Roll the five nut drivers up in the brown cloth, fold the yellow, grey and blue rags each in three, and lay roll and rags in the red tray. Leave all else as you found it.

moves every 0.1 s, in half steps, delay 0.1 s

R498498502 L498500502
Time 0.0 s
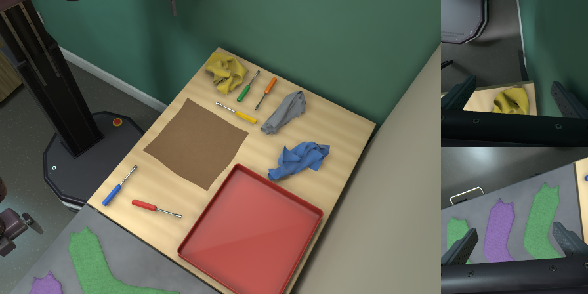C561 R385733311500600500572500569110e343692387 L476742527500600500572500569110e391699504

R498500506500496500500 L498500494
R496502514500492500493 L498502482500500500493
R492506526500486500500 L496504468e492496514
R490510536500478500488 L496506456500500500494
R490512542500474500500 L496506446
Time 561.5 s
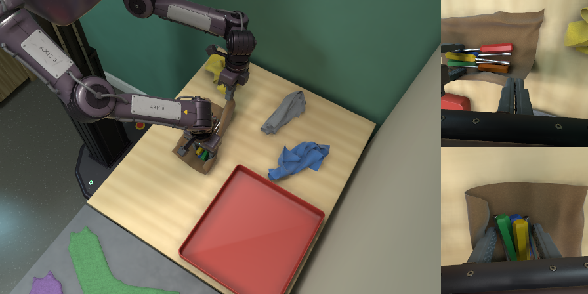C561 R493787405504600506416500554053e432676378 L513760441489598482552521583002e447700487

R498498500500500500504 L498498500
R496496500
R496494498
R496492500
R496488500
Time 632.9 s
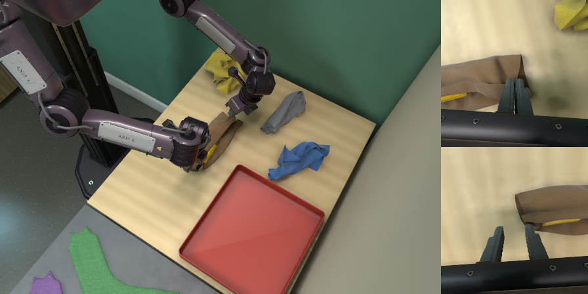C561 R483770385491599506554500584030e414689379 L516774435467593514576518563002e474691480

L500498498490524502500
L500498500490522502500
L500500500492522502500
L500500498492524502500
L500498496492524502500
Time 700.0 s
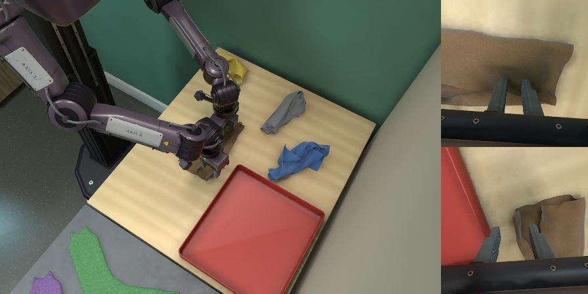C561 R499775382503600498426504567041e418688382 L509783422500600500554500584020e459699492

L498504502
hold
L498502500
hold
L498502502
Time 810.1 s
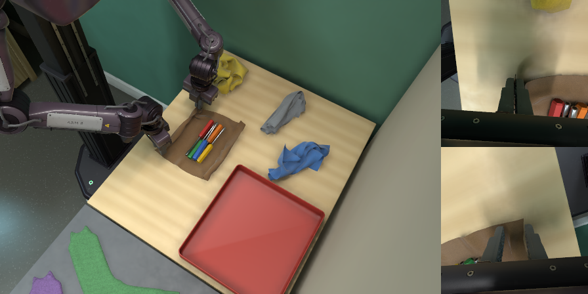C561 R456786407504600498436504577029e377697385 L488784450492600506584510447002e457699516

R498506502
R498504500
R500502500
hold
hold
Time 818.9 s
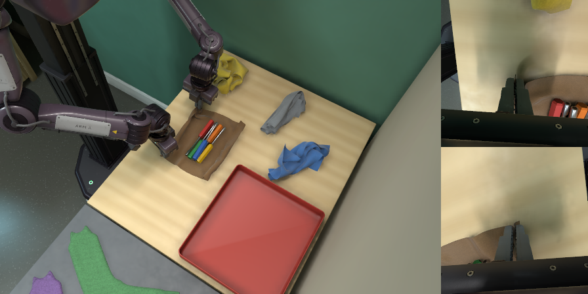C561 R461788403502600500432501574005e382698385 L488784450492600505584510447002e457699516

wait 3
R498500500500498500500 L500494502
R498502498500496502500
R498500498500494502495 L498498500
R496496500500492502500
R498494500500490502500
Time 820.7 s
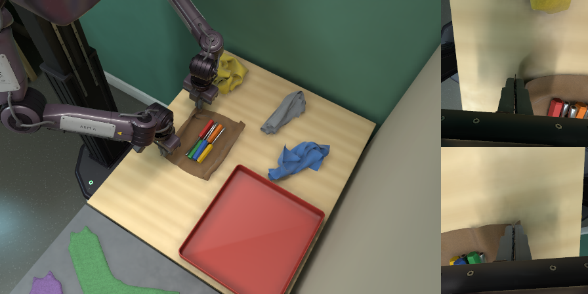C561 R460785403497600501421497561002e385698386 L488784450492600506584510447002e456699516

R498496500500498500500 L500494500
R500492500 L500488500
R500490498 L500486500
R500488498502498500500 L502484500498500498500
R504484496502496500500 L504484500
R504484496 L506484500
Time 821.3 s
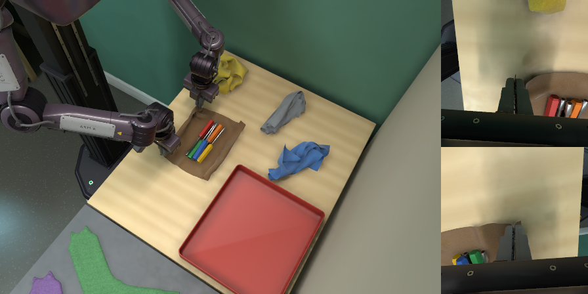C561 R461783402497600502420496560002e385698386 L488781449492600505584509447002e455700516

R506484496500498502500 L506484496500500498500
R506486494500498502500 L506484496
R506486494500496502500 L508486496498500498500
R506488494 L508486494
R506488496502498500500 L508486496498500498500
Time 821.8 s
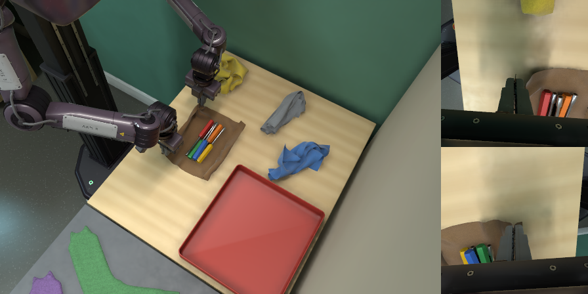C561 R463779401496600502418495558002e387699388 L490777448494600504584507447002e454700515

R506490494502498500500 L508488496
R508490494502496502500 L508490494
R510490492 L510488492502500500500
R512490492500498502500 L514488492
R512490492500498502500 L514488492502500502500
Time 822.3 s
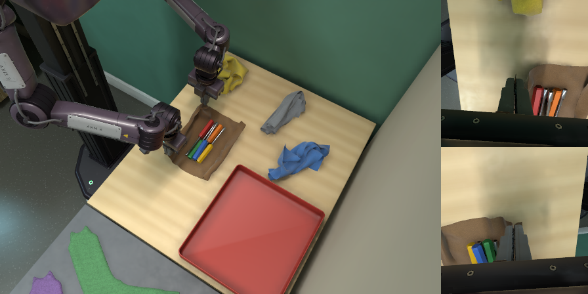C561 R465776399495600504417493555002e391699389 L493774447494600503584506447002e454701511

R512490492502498502500 L514490490
R514490490502498502500 L514490490502500502500
R514492490 L516490490502502502500e498500468
R514494492500498502500e524498510 L516492490502500502500e498500470
R512494492502498502500e522500512 L514494490502500502500
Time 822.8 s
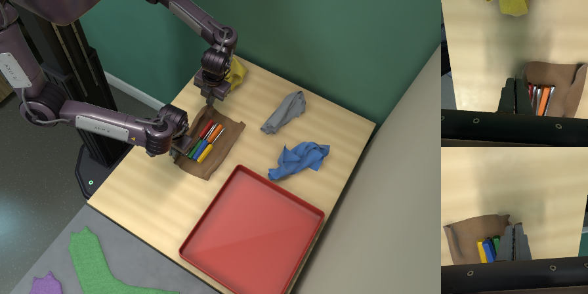C561 R470774396493600505416491554002e397698390 L498771444492600505584509446002e453701503

R512496492502498502500e522498508 L514496490
R512498490 L514498490500500502500
R512500492500500502500 L514500490502500502500
R512502492502500504500 L516500490502500502500
R512502492502500504500 L516502490502500502500
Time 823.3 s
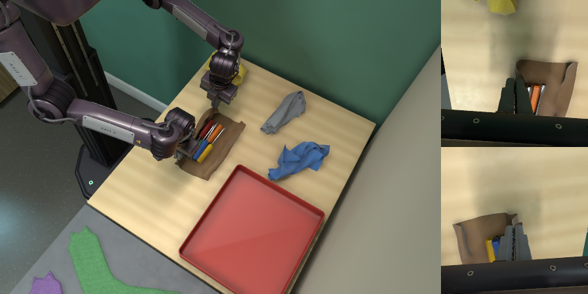C561 R474774394491599506416489553002e402698392 L502771441490599506584512447002e456700498

R514502490502500502500 L514504492502500504500
R512504492502500502500 L514506492
R512504492502500502500 L512506492502500502500
R510504494502500502500 L514506492502500502500
R508504494502500504500 L512506492502500502500
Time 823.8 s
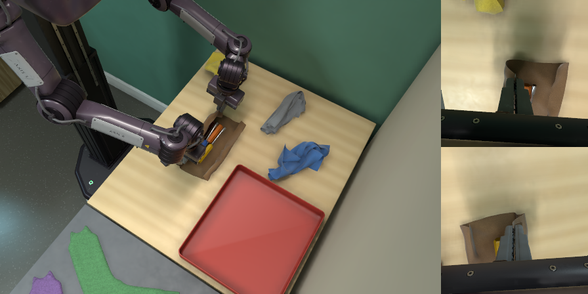C561 R478775391487599508416485553002e408695390 L507773438487599508583515447002e463699494

R508504494 L510506494502500502500
R508504494502500502500 L508506494502500504500
R506504494502500502500 L508506494
R504504496502500504500 L506508494502500504500
R504506496502500504500 L506508494
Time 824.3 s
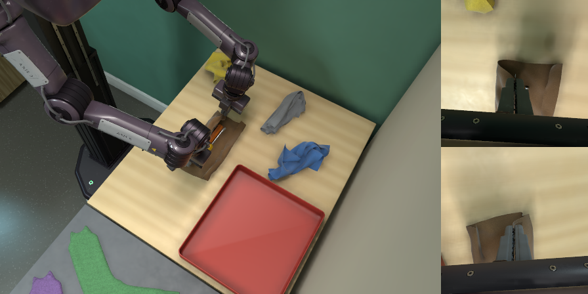C561 R480777390484598510417481552002e413693389 L510775436484598510583519447002e468696491

R506506496502500504500 L506508494502500504500
R504504498 L506510496
R502504498502500502500 L504510498502500502500
R502506498502500504500 L504508500502500502500
L500506500
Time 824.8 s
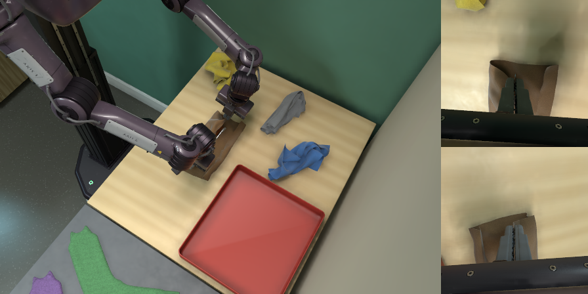C561 R482779389481597512418478552002e418690388 L512778435481597512582522447002e473694488

R498502500 L500504500502500502500
R498500500502500500500
hold
R498498500500500500500
R496498502
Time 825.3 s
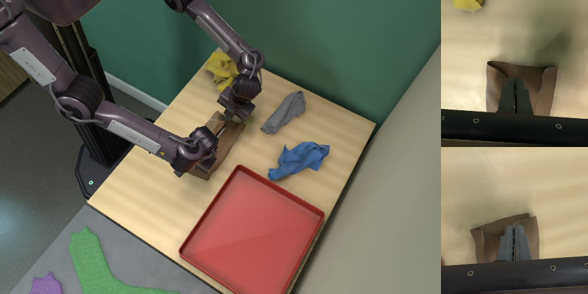C561 R483780388480597514418476552002e421689387 L513779434480597513582524448002e475693487

hold
hold
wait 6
R498498500 L498500502
R498502498 L500504504
R498504498 L502506506498498500500
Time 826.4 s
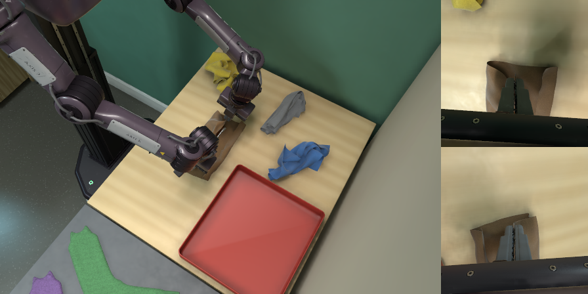C561 R483780388480597513418476552002e421689387 L513780434480597513582524448002e475693487

R500504498 L502506504
R500502498 L502506506
R500502498 L502504504
R500502498498500500510 L500502502500500500510
R500500496498500500505 L500500502500500500506
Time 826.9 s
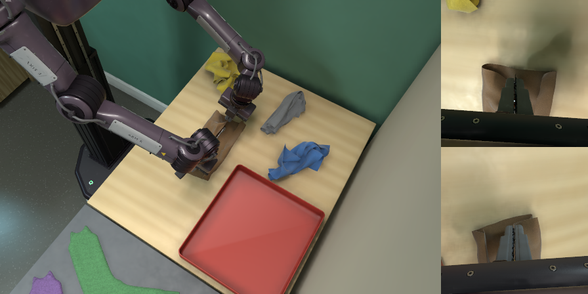C561 R483782388480597513418476552002e422688387 L514782435479597512582524448002e476692487

R500500496500500500508 L502498502500500500508
L502498500
R500498500500500500512 L500500498
R502498500 L500500498
R502498500500500500504 L502498498500500500512
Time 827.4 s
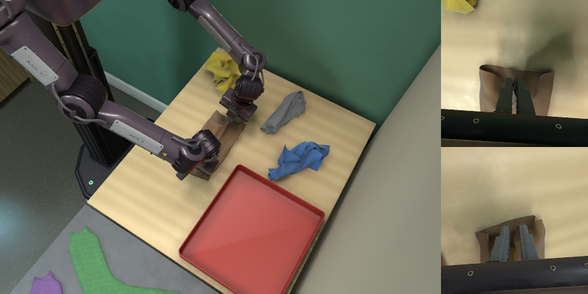C561 R484782387479597513418475552014e423687387 L515782435479597512582524448010e477692487

R502500500 L502498498
R502500500 L502498498
R504500498 L502498498
R506500498 L502498498
R506500498 L502500498
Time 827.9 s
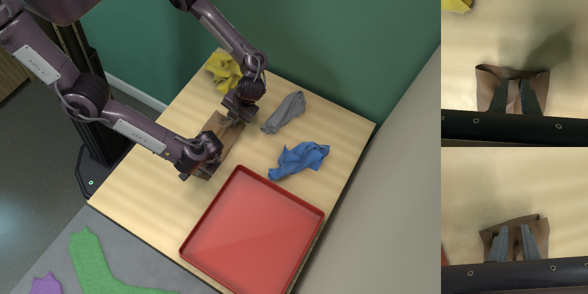C561 R486783386479597513418475552018e425685387 L516782434479597512582524448018e479691485

R508500500 L502500498
R510500500 L504498498
R510498500 L504498498
R508498498 L502498500
R506498498
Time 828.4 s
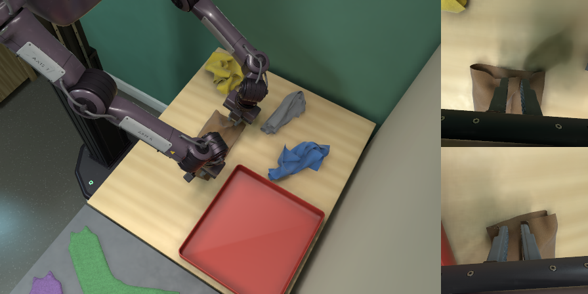C561 R489783386479597513418475552018e430682387 L518783433479597512582525448018e480689484

R508496498 L500496502
R508496498 L500496502500500498503
R506496498498500498500 L502494502
R502496500498500496504 L500494502498500496506
R500494500496500494500 L500492500496500494500
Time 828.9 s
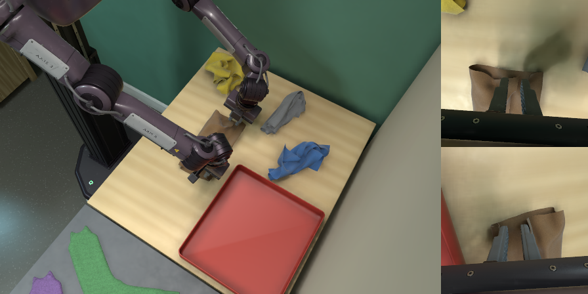C561 R492783385480597513418476552018e434679388 L519782433480597512582523448018e480689484

R498490500494500492507 L498492500496500494507
R498486500494500492500 L500488498494500492500
R498486500496500492503 L500486498494500492500
R498482500496500490500 L502484496494500492500
R498480502496500490503 L502482496496500492504
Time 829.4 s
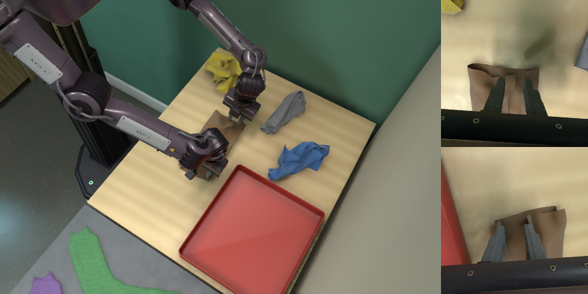C561 R493781385487599508416485553028e427684387 L519780433487599507584515447026e477692489

R498478502494500492500 L502482496496500492500
R498478500494500494500 L500484496496500492500
R498484500498500496500 L500486498496500494500
R498488500498500496500 L500490498496500496500
L500494500
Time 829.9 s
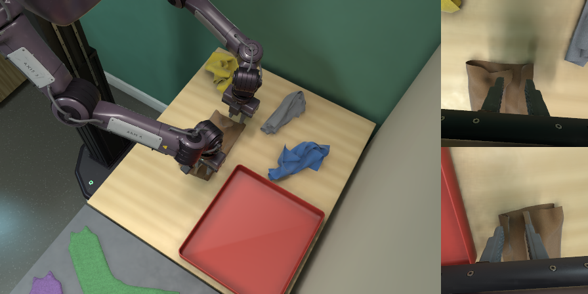C561 R493776385493600504416492553031e419689386 L520776432493600504584507447030e475694493

R496496502 L498496500
hold
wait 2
R500498500 L500498500
R502498498 L502498498500500500503
R506498496 L504500496
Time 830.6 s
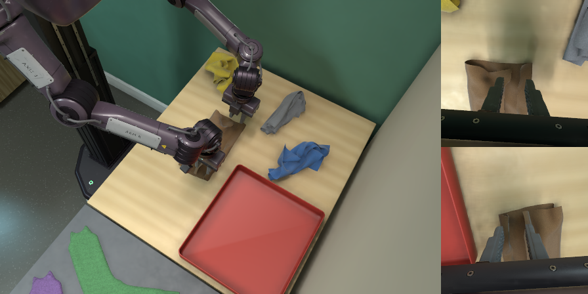C561 R493776385494600504416493553031e418689386 L520776431494600503584507447030e474694493

R506498494 L506500496
R508498494 L506500496
R508500494500500500503 L506500496502500500500
R508498494 L508500496
R508498494 L508500496
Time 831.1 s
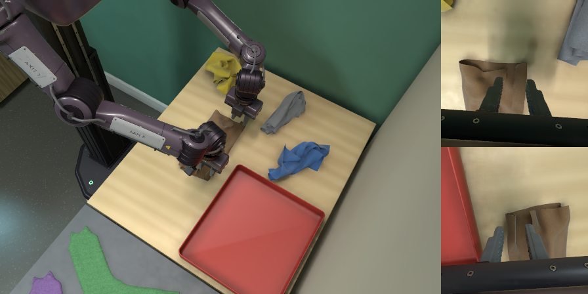C561 R496776383494600504416493553031e421687385 L523776430494600504584507447033e477693491

R508498496 L506500496
R506498496 L506500496500500500503
R504498496 L504500496
R502498498
hold
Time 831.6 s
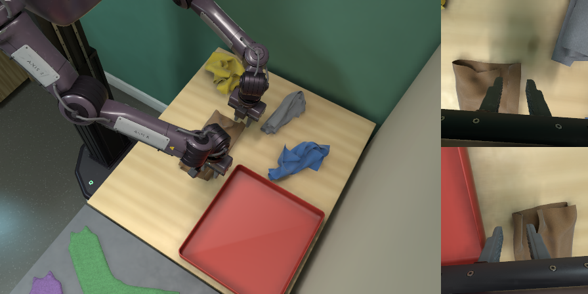C561 R498776381494600504416493553034e424685385 L525777429493600504584508447034e479691489

L498496500
R496498500
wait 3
R492498504500502500497
R484498508500502500492
R478498512
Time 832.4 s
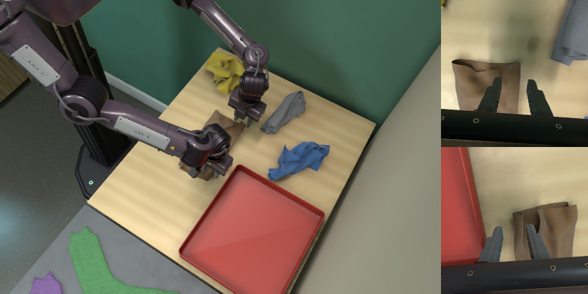C561 R498776381494600504416493553034e424685385 L525777428493600504584508447036e479691489

R472500516500500500486
R470500518
R470502518502500500494
R472504516
R474504516500498500495
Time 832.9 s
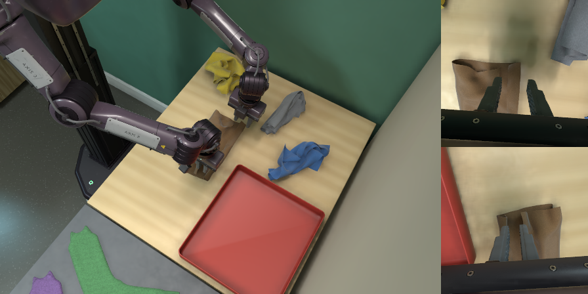C561 R492776385494600504416493554014e417690386 L525777428493600504584508447036e479691489

R478504514
R482506512500500500492
R486508508
R490508506
R494508502
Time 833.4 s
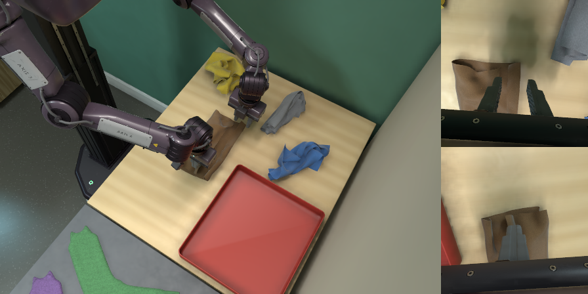C561 R487778389494600504416493553000e412693386 L525777428494600504584508447036e479691489

R496510502
R498516502
R498518502
R498520500
R498518500
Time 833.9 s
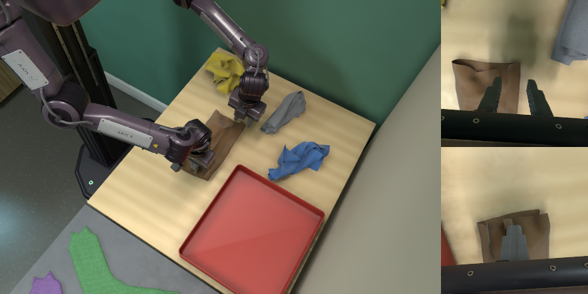C561 R486782389494600504416492553000e412693386 L525777428494600504584508447036e479691489

R498514502
R498510502500500498500
R500508498
R502504496
R506500496
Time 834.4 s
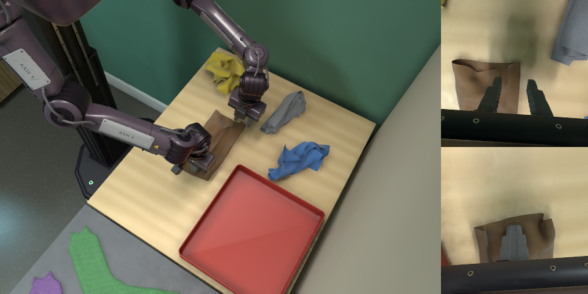C561 R486787389494600504416493554000e413692386 L525777428494600504584508447036e479691489

R508498496
R508498494
R508498492
R510498492
R510498494
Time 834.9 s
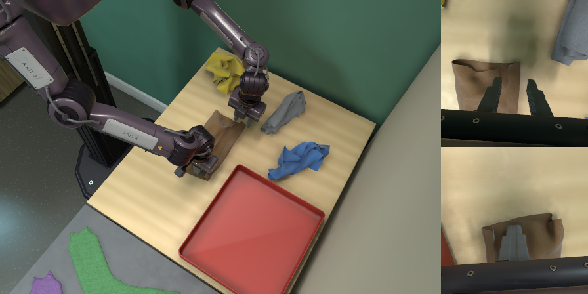C561 R489787387494600504416493554000e416690386 L525777428494600504584508447036e479691489

R508498496
R506494496
R500488498
R498482498
R496476500
